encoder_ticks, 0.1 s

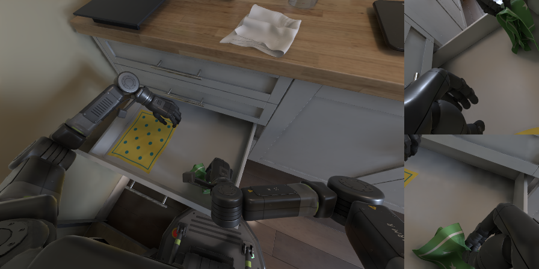R joints 60 16 -96 126 4 -97 120, 336 70 594, -2 40 -92, 98 -17 -10, 1, tips 12 35 125, 18 50 125, 4 51 126, -12 48 122, -28 49 109. L joints 52 51 -38 88 94 -80 -71, 502 274 613, 0 0 -100, 0 100 0, 26, tips 15 -26 124, 21 -67 126, 4 -67 125, -13 -68 122, -27 -70 109. Torso joints 110. Base. Head 14 46. Camera 209 21 1155, 44 17 -88, 23 -97 -7
2733,2229,956,3480,2098,945,3416,1,12,35,125,18,50,125,4,51,126,-12,48,122,-28,49,109,2644,2633,1611,3051,3123,1139,1238,26,15,-26,124,21,-67,126,4,-67,125,-13,-68,122,-27,-70,109,110,0,0,2048,2207,2572

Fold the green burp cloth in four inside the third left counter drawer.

2752,2216,996,3411,2177,993,3379,0,18,60,115,20,36,119,4,44,122,-12,48,122,-28,49,109,2644,2634,1611,3052,3123,1139,1239,26,15,-26,124,21,-68,125,4,-68,125,-13,-68,122,-27,-70,109,110,0,0,2048,2207,2572
